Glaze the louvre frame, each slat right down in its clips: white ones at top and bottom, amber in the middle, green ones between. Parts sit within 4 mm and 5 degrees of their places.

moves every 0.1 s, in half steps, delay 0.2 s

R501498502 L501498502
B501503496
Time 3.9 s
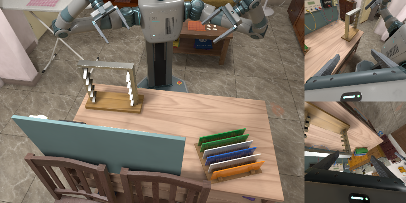C550 R447676519551568448585466539128e350686565 L573683529421560487462470588128e666708572

B503510487
B507520473
B511530460
L507502501 B514539448
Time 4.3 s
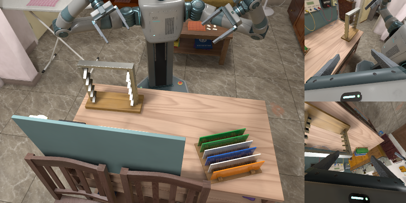C550 R446676520550568447586466537128e351686567 L572682527421561489465470589128e666708570

B517547438
B520552430
B522555425
B523557422
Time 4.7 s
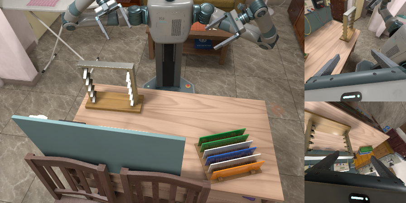C550 R448675526541568439591466523128e359686585 L574683513420560502479470593128e672708544

B523557422
B522555425
B520551430
B517546437
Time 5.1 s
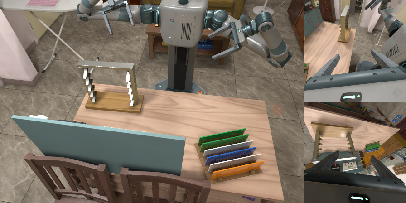C550 R451675535526568432594466502128e378686612 L571683494423560520501470595128e674708502

B514539446
B511531458
B508521471
B504511485
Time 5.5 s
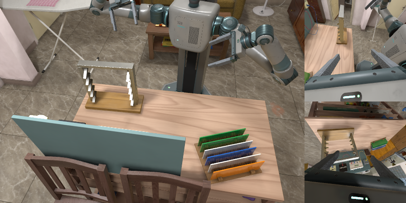C550 R456675540514568428593466486128e398686631 L567683479427560533517470594128e668708468

R496500506
hold
hold
hold
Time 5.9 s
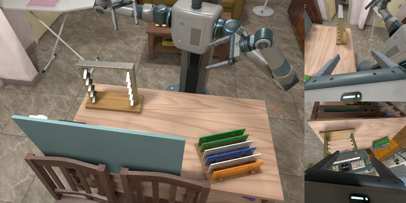C550 R456675542511568428592466482128e404686636 L565683476429560536521470593128e665708457

hold
R497498493501494502460 L505508482499498498460
R490500487500488504460 L511518465497496497460
R480500474501476508460 L516532434494494496460
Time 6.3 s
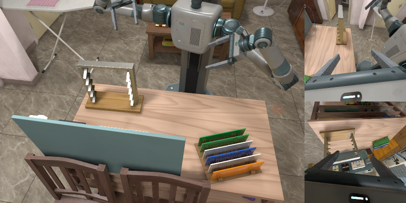C550 R456675542511568428592466482125e404686636 L564683476429560535521470593128e665708458

R472500462503468512500 L521544410491490495460
R467500451504462514500 L524552391490488493460
R463500446505458515500 L526556381490488491476
R461498447503456516500 L528554376489488490500
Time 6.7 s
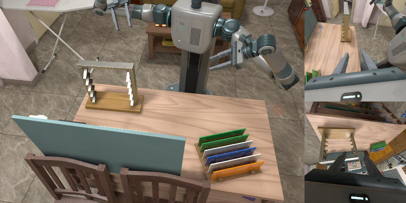C550 R452676537519570431596471496070e403687633 L567689464429563530516473595042e667710459

R459496448503456516500 L528554376487486490500
R460496450503456516500 L528556376487486490500
R458496449504456518500 L529556378487486490500
R458496449504456518500e500492410 L528556376489486490500
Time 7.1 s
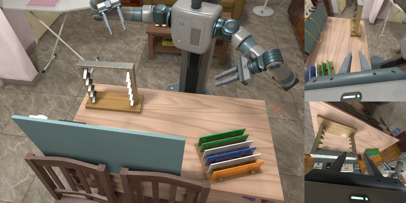C550 R445676527530574439595479521070e401690619 L571698442430568521508478597028e668712461

R457496447504458518500e502480425 L526556377487486490500
R455496448503458516500e504462441 L526556377488486492500
R455496448503458516500e507450442 L527556379488486492500
R453496449503456516500e510450443 L527556379488486492500
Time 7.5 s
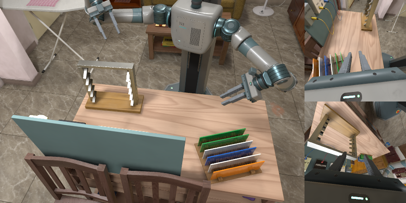C550 R437675518537578451588487546070e400689604 L576709420433573511499484599028e667714460

R451496445503456516500e514442437 L526556377487486490500
R451498445503456516500e517438431 L525556375487486490500
R451498445504456518500e524434430 L523556376488488492500
R451498445502458519500e528432424 L526554377488488492500
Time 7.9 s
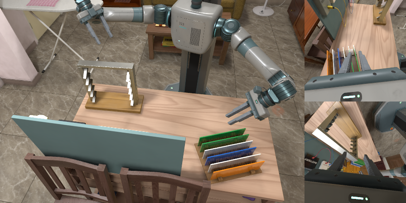C550 R428675508542583464573493568070e402681594 L581719399436577502491490599028e663715458

R450496448502458519500e534430424 L523554380490488491500
R453498449501458517500e539426421 L523554394490488493500
R454500450503456516500e551414423 L516554412491490495500
R455502452504456518500e563408420 L511550440494494496500
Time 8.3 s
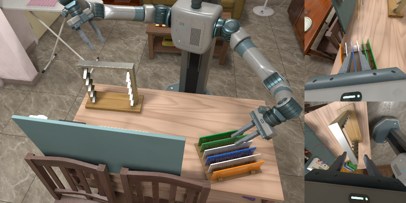C550 R420675498542588477552498585070e406669581 L585730377439579494485496599028e655713454

R459502457502458519500e569406419 L507540466
R466510463501464517500e566428422 L503524488497498497500
R473518468500470515500e558454428
R486528478500478511500e536484449
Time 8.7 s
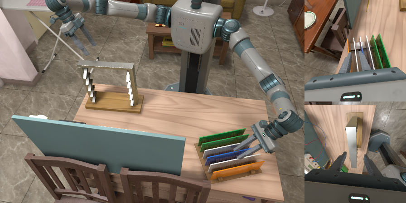C550 R412676489538592490528499596070e416654568 L587739367441580490482499598028e649713451

R496532486501486506500e516502471
R500526496
hold
R502502504 L499496503
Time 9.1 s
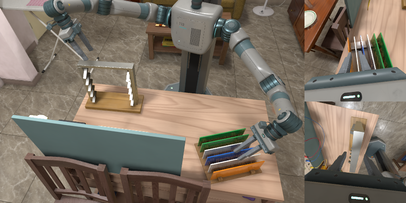C550 R410681485534594495515499599070e423648559 L587739366442581489481500598028e649714451

hold
hold
hold
hold
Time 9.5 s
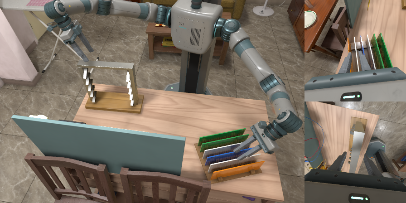C550 R410681485534594495515500599070e422649560 L587739366442581489481500598028e649714451

L498496505
R501498508 L498494505
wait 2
R500500504 L500496504
hold
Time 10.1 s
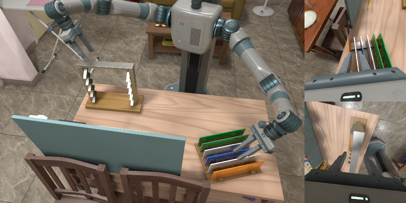C550 R410681485534594495515500599070e422649560 L587739367442581489481500598028e649714451

hold
R504512505 L500514504
R509524505498500501500 L500530504
R513540505 L501548506
R517546503 L501556506
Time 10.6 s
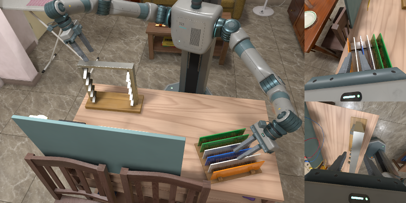C550 R410682485534594495515500599070e421649561 L587739367442581489481500598028e649714451

R516548502 L500558504
R518544501 L500556504
R515536500 L499548503
R512530501 L499540503
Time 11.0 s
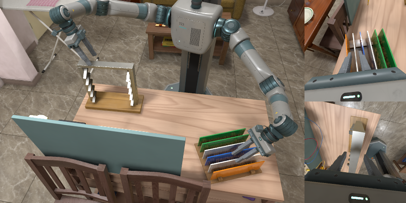C550 R413690485533594495515500599070e417653566 L587749367442581489481500598028e651719453

R508520503 L501528502
R505514502 L502518504
L502508504
hold
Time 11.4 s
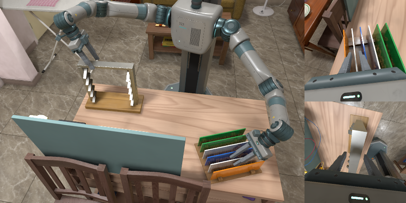C550 R415696485534594495515500599070e415656568 L587757367442581489481500598028e651722454

hold
R502498504500500500460 L499498503501500502472
R502498504500500500460
R502498504500500500460
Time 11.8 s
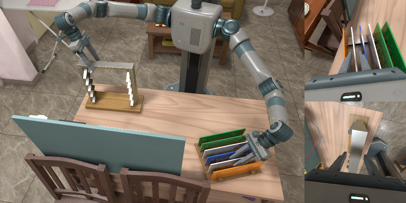C550 R415697485534594495515500599070e415656568 L587758367442581489481500598028e651723455

R502498504500500500490
R502500504500500500490 L499494503
R502504504500500500490 L499476503
R502508504 L499452503
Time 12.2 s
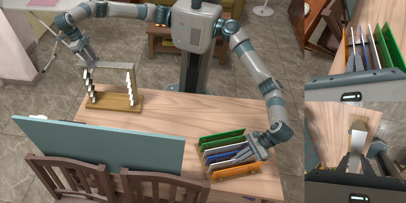C550 R415697485534594495515500599044e415656568 L587758367441580489481499598004e651723455

R502512504 L499414503
R500516504 L497386508497500499500
R500518504 L486374522496502500500
R500520504 L470378540492504501500
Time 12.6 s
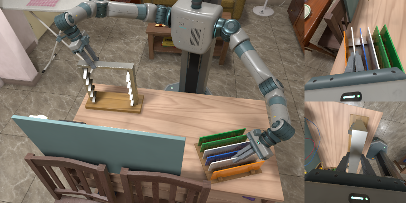C550 R415697485534594495515500599044e415656568 L587752367441580489481499598004e651720454

L450398564491508504500
L435418581489512505500e514506507
L425444597488514503500e514522511
L419460604486516504500
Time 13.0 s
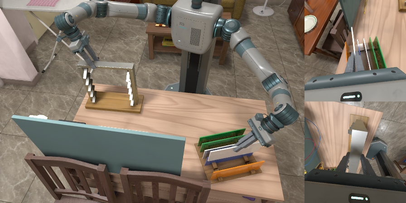C550 R415697485534594495515500599044e415657568 L583732373441580487483503598004e653714453

L419476608486516504500
L421482612486516504500
L422488614488518503500
L422492616488518503500
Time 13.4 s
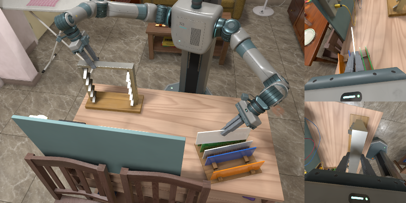C550 R415697485534594495515500599044e415657568 L570724390439578486491511599004e656717455

L423496617490520502500
L426498618490520502500
L426500618490520502500
L428502618490518502500
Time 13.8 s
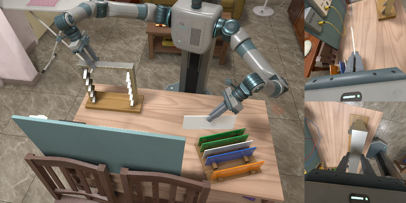C550 R415697485534594495515500599044e415657568 L557723409436576486500519598004e658721457

L428504619492518501500
L428502619492520501500
L428504618492520501500
L428504618489518500500
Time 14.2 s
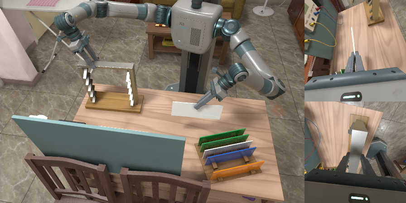C550 R415697485534594495515500599044e415657568 L544724430434575488511525596004e654724456

L427506616489516500500
L426506614487516501500e411522483
L423508611487516501500
L419508608487514501500
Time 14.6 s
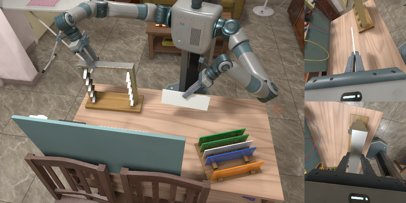C550 R415697485534594495515500599044e415657568 L532726450433574491521531593004e644727453

L416510605486512502500
L411510601484510503500
L407510596482508504500
L403510591482506504500
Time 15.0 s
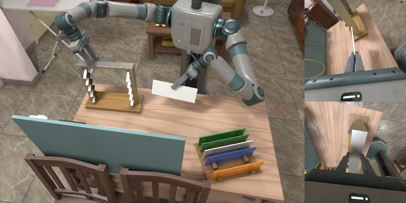C550 R415697485534594495515500599044e415657568 L518728469432573490528538588004e625730450

L400510584480504504500
L395510579478502505500
L392510572478498505500e360486525
L388510568478496505500e368462524
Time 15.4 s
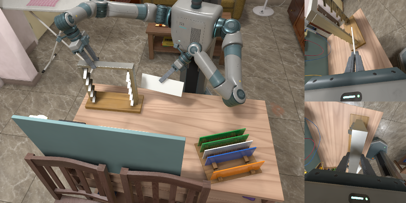C550 R415697485534594495515500599044e415657568 L501731485431570484530548582004e600732451

L386510559478494505500e376438522
L385510556478494505500e382424524
L381512548478492505500e383404528
L379512543479490507500e385392536
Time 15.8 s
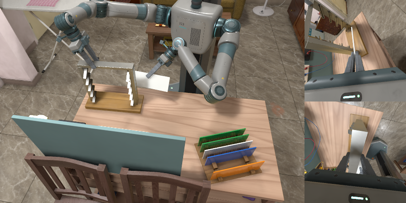C550 R415697485534594495515500599044e415657568 L481733497429565474527560576004e575727456

L378512537477488508500e384394549
L377512533477488508500e386406564
L378514526479486507500e391418575
L379516519481486506500e399434582
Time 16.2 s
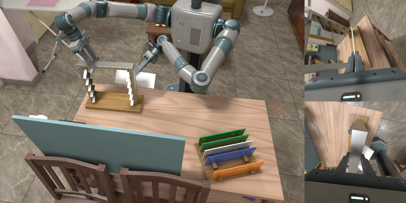C550 R415697485534594495515500599044e415657568 L459736505429558461520570568004e553710462

L393518506483488505500e421462573
L410520494485490507500
L437518482489492505500
L462516478
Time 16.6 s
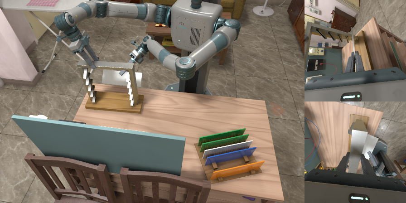C550 R415697485534594494515500599044e415657567 L438739509431550448512579560004e535698476

L485510481
hold
hold
hold
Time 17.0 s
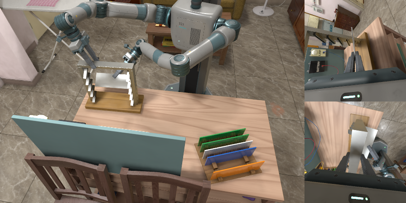C550 R415697485534594494515500599044e415657567 L429742507431546444508582557004e530699481

hold
L502498499498500501500
hold
L501504493
L501510487496500500500
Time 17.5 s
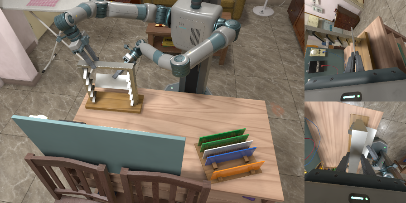C550 R415697485534594494515500599044e415657567 L429743506431546444508582557004e531699481

L500514480
L499516478
L498514477
L498514475
